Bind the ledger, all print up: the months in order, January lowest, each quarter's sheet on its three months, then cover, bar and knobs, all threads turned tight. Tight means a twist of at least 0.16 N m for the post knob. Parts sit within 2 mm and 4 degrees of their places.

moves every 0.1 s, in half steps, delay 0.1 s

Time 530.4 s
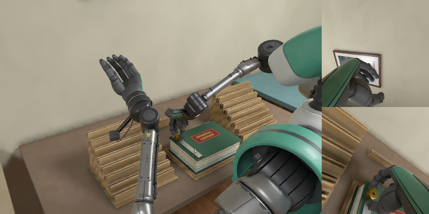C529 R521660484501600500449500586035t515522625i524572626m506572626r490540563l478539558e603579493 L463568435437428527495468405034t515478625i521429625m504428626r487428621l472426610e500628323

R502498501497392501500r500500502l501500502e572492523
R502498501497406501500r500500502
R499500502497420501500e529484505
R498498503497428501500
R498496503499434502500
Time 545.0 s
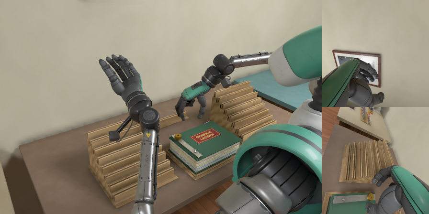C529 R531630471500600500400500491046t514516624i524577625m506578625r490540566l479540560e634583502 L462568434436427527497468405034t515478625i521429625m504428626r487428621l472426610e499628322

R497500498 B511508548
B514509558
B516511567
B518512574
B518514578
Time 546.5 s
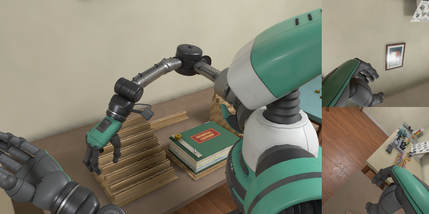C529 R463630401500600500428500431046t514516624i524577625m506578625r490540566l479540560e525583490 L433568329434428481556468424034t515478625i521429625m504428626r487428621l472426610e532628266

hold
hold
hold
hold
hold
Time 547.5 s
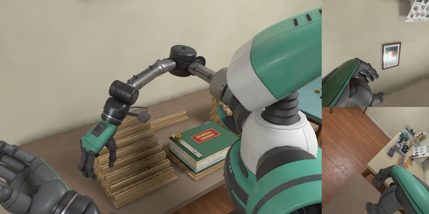C529 R462630397500600500430500429046t514516624i524577625m506578625r490540566l479540560e521583488 L434568325434428479559468425034t515478625i521429625m504428626r487428621l472426610e534628264

R490482584
R487492602
R487498613
R485500614
R485500614e557508529
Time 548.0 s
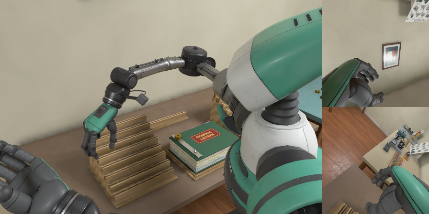C529 R459627418500600500430500429046t514516624i524577625m506578625r490540566l479540560e533586496 L434568325434428479559468425034t515478625i521429625m504428626r487428621l472426610e534628264

R487500613e550506521
R487500613500502500500e544510516
R485498614e534504513
R485500614e526504508
R484500612
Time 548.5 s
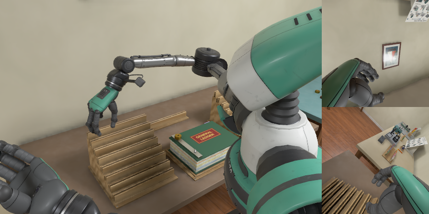C529 R456627448500600499429499429046t514516624i524577625m506578625r490540566l479540560e546588502 L434568325434427479559468425034t515478625i521429625m504428626r487428621l472426610e534628264

R484500612
R484498612
R487498613
R486498611502502499500
R486500611
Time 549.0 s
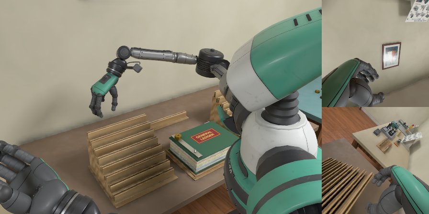C529 R452627477500600499429499429046t514516624i524577625m506578625r490540566l479540560e549590503 L434568325434428479559468425034t515478625i521429625m504428626r487428621l472426610e534628264

R486506609
R486526603
R489552589e473502490
R493580558
R496600529
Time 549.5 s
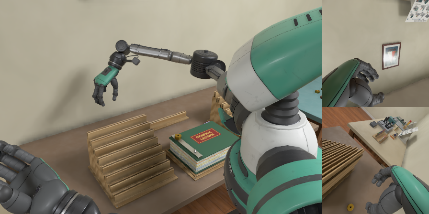C529 R449631502500600499429500430046t514516624i524577625m506578625r490540566l479540560e543591501 L434568325434428479559468425034t515478625i521429625m504428626r487428621l472426610e534628264

R500612511
R501612502
R499612498
R499610498
R500594500
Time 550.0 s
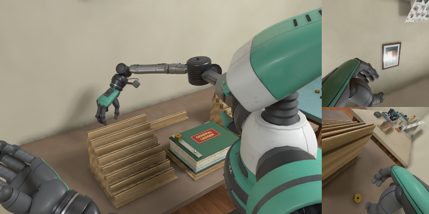C529 R448660508500600500429500430046t514516624i524577625m506578625r490540566l479540560e539598499 L434568325434428479559468425034t515478625i521429625m504428626r487428621l472426610e534628264

R502570499e484520491
R502538499
R500512500
hold
hold
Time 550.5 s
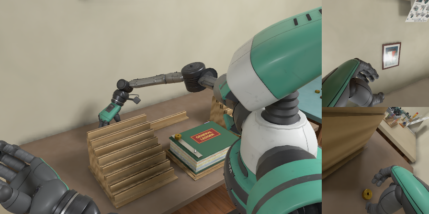C529 R448675508500600500429500430046t514516624i524577625m506578625r490540566l479540560e536603497 L434568325434428479559468425034t515478625i521429625m504428626r487428621l472426610e534628264

hold
hold
hold
R499498498
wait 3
R506510498
R510522499
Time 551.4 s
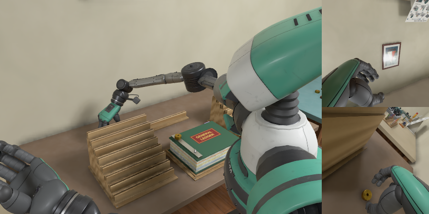C529 R448675507500600500429500430046t514516624i524577625m506578625r490540566l479540560e536603497 L434568325434428479559468425034t515478625i521429625m504428626r487428621l472426610e534628264

R510528499
R504524501
R500518500
R500514500
R500508500
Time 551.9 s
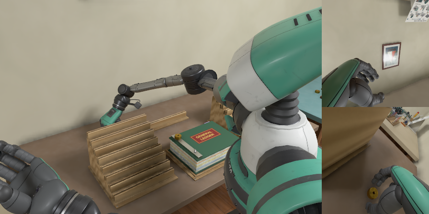C529 R449681507500600500429500430046t514516624i524577625m506578625r490540566l479540560e536605497 L434568325434428479559468425034t515478625i521429625m504428626r487428621l472426610e534628264

hold
hold
R502504499
R502506499
hold
R501506502i500501500
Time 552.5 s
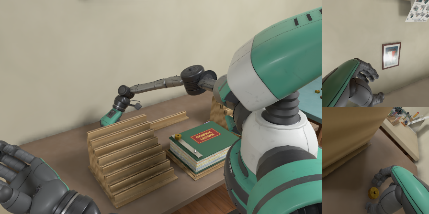C529 R449682507499600500429500430046t514516624i524576625m506577625r490540566l479540560e535605497 L434568324434428479559468425034t515478625i521429625m504428626r487428621l472426610e534628264

hold
hold
R498500501t500502500i500498500m500498500
R496494501t500505500i500495500m500495500
hold
Rt500504500i500495500m500495500
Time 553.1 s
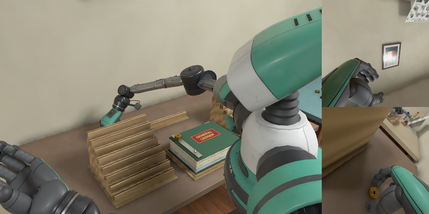C529 R449682507500600500429500430044t515517624i524576625m506576625r490540566l479540560e535605496 L434568324434428479559468425034t515478625i521429625m504428626r487428621l472426610e534628264

R501500497t500504500i500496500m500496500
Rt500504500i500496500m500496500
R500500500t500504500i500495500m500496500
Rt500504500i500496500m500496500
Rt500504500i500495500m500496500
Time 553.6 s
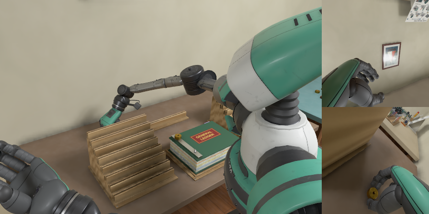C529 R448682507500600501429500430030t515524624i524568625m506569625r490540566l479540560e535605496 L434568325434428479559468425034t515478625i521429625m504428626r487428621l472426610e534628264

Rt500504500i500495500m500496500
Rt500499500i500495500m500496500
Rt500502500i500499500m500499500
Rt501507498i499498499m500499499r500501499l500500499
Rt501513497i499497499m500498499r500500497l500500497
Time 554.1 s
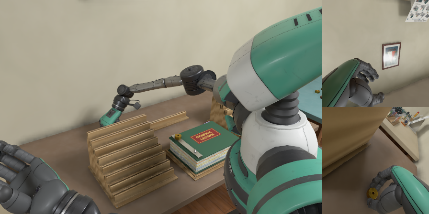C529 R448682507500600500429500430023t515525625i524562626m506564625r490540566l479540560e535605496 L434568325434428479559468425034t515478625i521429625m504428626r487428621l472426610e534628264

Rt501513496i499495498m500496498
R500492500t501511497r500500497l501500497
R500480500t501511498i499493498m500494498r500500497l501501498
R500458500r500500497l501501498
R500436500r500500497l500500498
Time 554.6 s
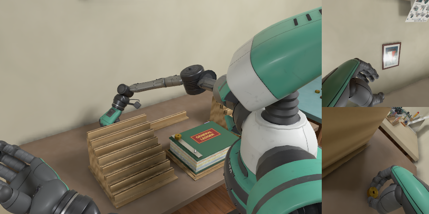C529 R448680507500600500429500430021t515528624i524564625m506564625r490540562l479540556e535605497 L434568325434428479559468425034t515478625i521429625m504428626r487428621l472426610e534628264

R500410500
R500394500t501512497r500501497l500500498e522462513
R500388500e519460510
R500388500e511466507
R499388498r499501498l500501498e508470504
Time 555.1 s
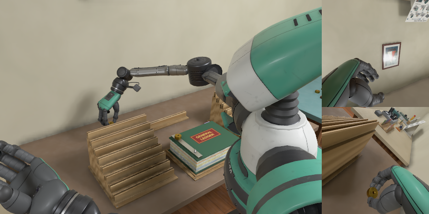C529 R448658507500600501429500430020t515528625i524563625m507564625r491541558l479540553e541597500 L434568325434428479559468425034t515478625i521429625m504428626r487428621l472426610e534628264

R502390493
R506400475500494500500
R510412450500486500500r500502499
R515438423499480498500
R519466404499476498500
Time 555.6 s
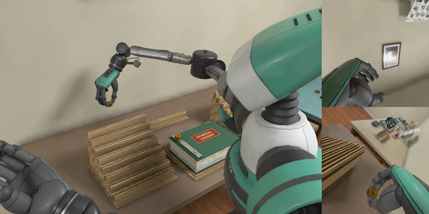C529 R450632502499600501432500427020t515528624i524563625m507564625r490542556l478541551e543590501 L434568325434428479559468425034t515478625i521429625m504428626r487428621l472426610e534628264

R522488395497474499500
R523498392498474501500
R523500390497474499500e503496501
R523500390499472498500e495494498
R523498390499472498500e488494496
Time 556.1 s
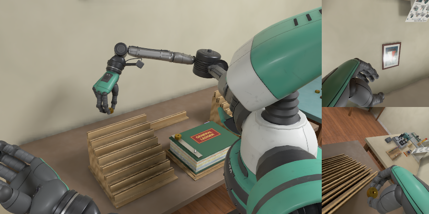C529 R455627476500600500450500414020t515528624i524563625m507564625r490543556l478541551e546590502 L434568325434428479559468425034t515478625i521429625m504428626r487428621l472426610e534628264

R523500390498474501500
R523500392498474501500
R523500392498474501500
R523500392499472498500
R521500393499472498500e460492482
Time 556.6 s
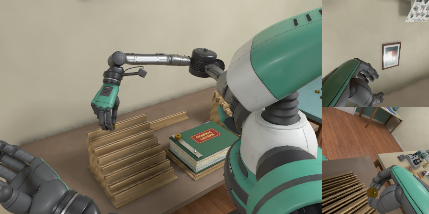C529 R460627447499600500472500404020t515528624i524563625m507564625r490543556l478541551e541589500 L434568325434428479559468425034t515478625i521429625m504428626r487428621l472426610e534628264

R521498391498474501500e457492479
R523498390498474501500e453490474
R523500392500474500500e446492468
R523498392498474501500e444488463
R523500392498474501500
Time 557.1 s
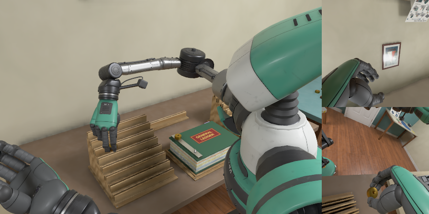C529 R465628422500600501493501400020t515528624i524563625m507564625r490543556l478541551e529587494 L434568325434428479559468426034t515478625i521429625m504428626r487428621l472426610e534628264

R522500395498474501500
R518510409500478500500
R515516429500482500500
R509512459
R505504485498496501500
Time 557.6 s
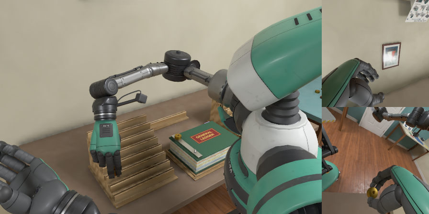C529 R471629395500600501516501401020t515528624i524563625m507564625r490543556l478541551e515586483 L433568324434428479559468425034t515478625i521429625m504428626r487428621l472426610e534628264

hold
hold
hold
hold
B499500497
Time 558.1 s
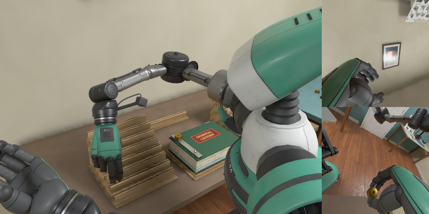C529 R472630393500600500518500402020t515528624i524563625m507564625r490543556l478541551e514587482 L434568325434428479559468425034t515478625i521429625m504428626r487428621l472426610e534628264

B498498489
B495496477
B492495465
B489494453
B486492442
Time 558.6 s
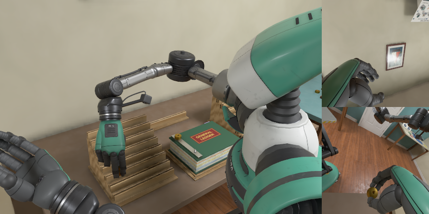C529 R474630400500600500512500401020t515528624i524563625m507564625r490543556l478541551e522587486 L432568334433428483554468422034t515478625i521429625m504428626r487428621l472426610e530628268

B484490433
B483490426
B482490422
B480489419
B480489418
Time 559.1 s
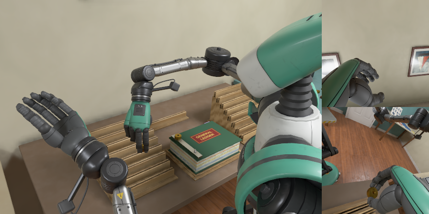C529 R489630425500600500491500400020t515528624i524563625m507564625r490543556l478541551e559587500 L434568369431428498536468412034t515478625i521429625m504428626r487428621l472426610e514628286

B481489419
B482490423
B483490429
B485491437
B488492446
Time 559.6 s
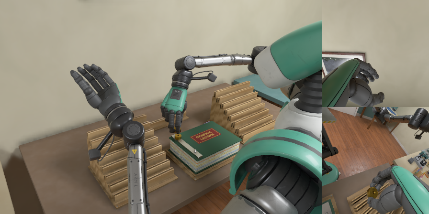C529 R517630451499600500463500407020t515528624i524563625m507564625r490543556l478541551e604587504 L449568413433428517510468406034t515478625i521429625m504428626r487428621l472426610e501628311

B490494456
B493496468
B496497482
hold
hold
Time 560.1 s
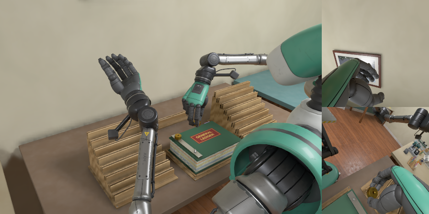C529 R536630463499600500449500414020t515528624i524563625m507564625r490543556l478541551e626587501 L462568437437427528495468405034t515478625i521429625m504428626r487428621l472426610e498628324

hold
Rt502512497
hold
hold
hold
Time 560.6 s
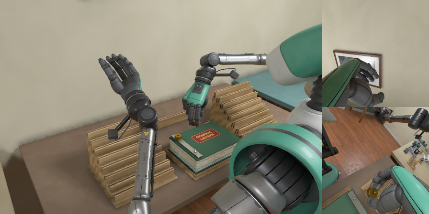C529 R536630463500600500448500414020t515528625i524563625m507564625r490543556l478541551e627587501 L462568437437428528495468405034t515478625i521429625m504428626r487428621l472426610e498628325

R501530498
R502562497
R503590495
R505594496500498500500e500534500
R505584496e500528500
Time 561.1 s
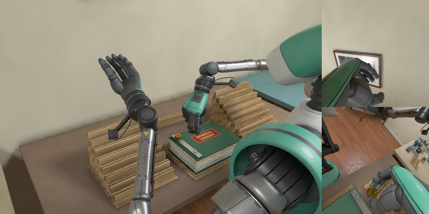C529 R536641462500600500448500414020t516528625i524563625m507564625r490543556l478541551e627592502 L462568437437428528495468405034t515478625i521429625m504428626r487428621l472426610e498628324

R504564497e500520500
R503536499
R502510501
hold
hold
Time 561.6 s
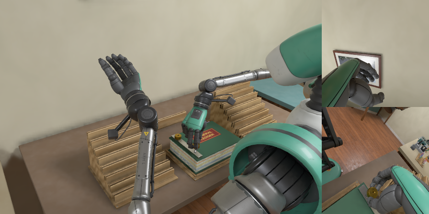C529 R537655462500600500449500414020t516528625i524563625m507564625r490543556l478541551e626596501 L462568437437428528495468405034t515478625i521429625m504428626r487428621l472426610e498628324

hold
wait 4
R501504498
R498508499
R498510499498498499500
R498510499500494500500
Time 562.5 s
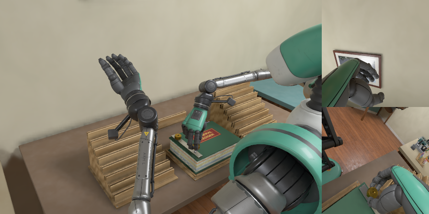C529 R536656462500600500449500414020t516528625i524563625m507564625r490543556l478541551e626597501 L462568437437428528495468405034t515478625i521429625m504428626r487428621l472426610e498628325

R500508500500486500500
R501508498500476500500
R501506498500470500500
R500504500500468500500
R500504500500468500500
